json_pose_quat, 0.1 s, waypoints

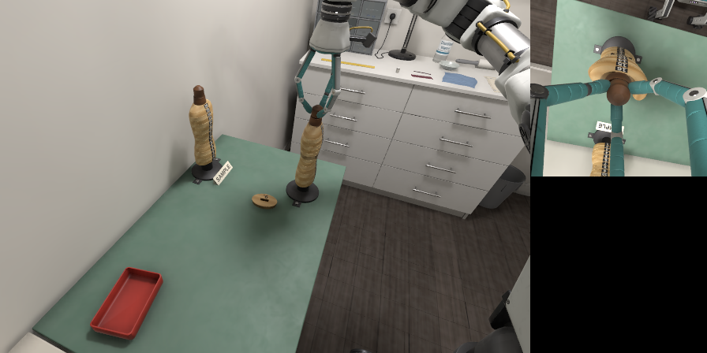R 416 -403 281, 0 0 -100, 36 93 0, 21, tips 0 -17 198, 13 11 198, -15 6 198. Base. Camera 376 253 604, 18 -74 -65, -96 -28 5
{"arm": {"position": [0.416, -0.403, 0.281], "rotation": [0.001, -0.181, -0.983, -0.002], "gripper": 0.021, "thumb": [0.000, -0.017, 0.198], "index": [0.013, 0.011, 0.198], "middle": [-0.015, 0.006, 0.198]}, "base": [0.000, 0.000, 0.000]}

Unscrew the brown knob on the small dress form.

{"arm": {"position": [0.415, -0.403, 0.282], "rotation": [-0.001, -0.154, -0.988, 0.001], "gripper": 0.007, "thumb": [0.000, 0.000, 0.192], "index": [-0.004, -0.012, 0.189], "middle": [0.012, 0.003, 0.189]}, "base": [0.000, -0.001, 0.000]}
